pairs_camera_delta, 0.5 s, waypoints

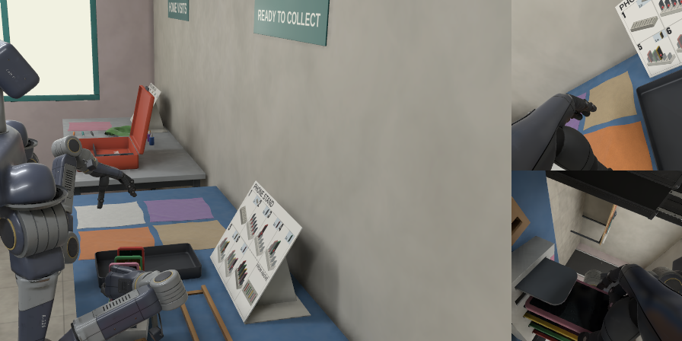R -325 283 1414, -13 6 99, -99 -1 -13, 45, tips 15 7 124, 16 88 125, 6 45 63, -10 43 56, -22 42 50. L -448 92 1837, 10 92 38, -79 31 -54, 96, tips 15 12 123, 21 -106 124, 4 -106 125, -13 -107 122, -28 -104 102. Base. Camera 820, 4 -96 -28

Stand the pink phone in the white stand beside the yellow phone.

R: position x=-1 y=+8 z=+1 rotation rx=+0.2 ry=+0.7 rz=+0.7 grip=-15 thumb thumb_x=+2 thumb_y=+38 thumb_z=-7 index index_x=+3 index_y=-39 index_z=-7 middle middle_x=+0 middle_y=+0 middle_z=+0 ring ring_x=+0 ring_y=-1 ring_z=+1 little little_x=+0 little_y=+0 little_z=+0 | L: position x=+0 y=+0 z=+0 | base forward=+0 left=+0 turn_left=+0.0
